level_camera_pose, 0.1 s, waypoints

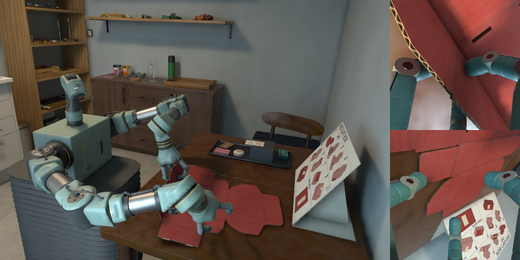R 79 554 758, 37 69 62, 36 -72 59, 76, tips 0 -45 146, 40 23 147, -40 23 146. L -58 596 1029, 27 96 -5, 95 -27 -16, 7, tips 0 21 130, 5 5 131, -5 4 131. Base. Camera 620, 1 34 94, 100 -4 0
R520638439537569562536428559076t500500500i500500500m500500500 L486649507527596495595473484007t500500500i500500500m500500500 B500500500

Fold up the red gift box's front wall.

R520639439537570562535428560077 L484649514526596491591473469017t500489493i477506482m522506482
